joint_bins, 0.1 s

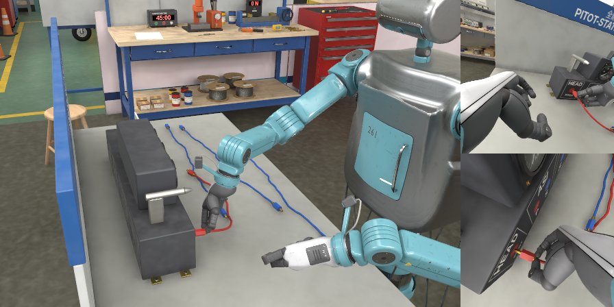R joints 64 -2 -49 55 32 -82 145, 637 4 51, 39 65 -65, 0 -71 -71, 0, tips 16 36 107, 19 55 108, 7 45 64. L joints 21 36 -11 107 61 -51 46, 540 195 116, 15 -81 -57, -98 -18 0, 24, tips 16 -19 106, 17 -74 107, 6 -44 74. Torso joints 328. Base. Camera 908 838 710, -33 -84 -44, -93 36 2

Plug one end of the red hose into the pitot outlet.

128 128 128 128 128 128 128 0 128 129 127 128 127 127 128 128 128 128 128 128 128 128 128 128 65 128 128 128 128 128 128 128 128 128 128 128 128 128
